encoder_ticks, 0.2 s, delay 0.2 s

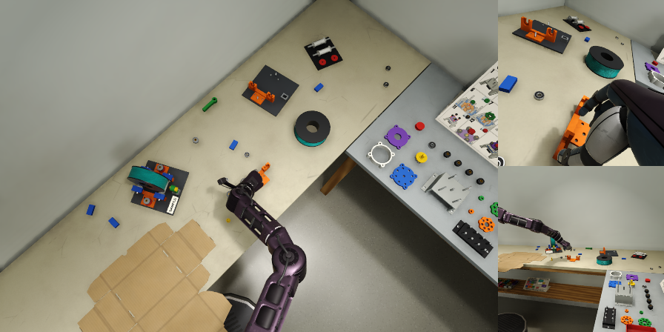R joints 55 58 -78 71 33 -59 119, 553 -456 95, 30 6 -95, 22 -98 1, 32, tips 13 9 104, 13 70 105, 5 37 62, -9 34 56, -18 33 50. Torso joints 782. Base. Camera 265 -311 1305, 26 -14 -96, -49 -87 -1
2669,2706,1160,2856,2420,1378,3399,32,13,9,104,13,70,105,5,37,62,-9,34,56,-18,33,50,782,0,0,2048

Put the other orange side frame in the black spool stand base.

2669,2706,1160,2860,2418,1374,3401,32,13,8,104,13,70,105,5,37,62,-9,33,56,-18,32,49,782,-1,-1,2048
